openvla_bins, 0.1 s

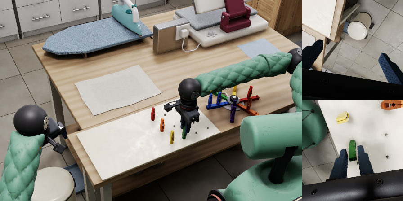R 141 116 1640, -3 76 65, -47 -58 66, 20. L -323 144 1234, -2 43 90, -78 56 -29, 110. Base. Camera 1214, 3 -76 -65

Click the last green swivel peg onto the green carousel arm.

128 128 128 128 128 128 47 128 128 128 128 128 128 255 128 128 128
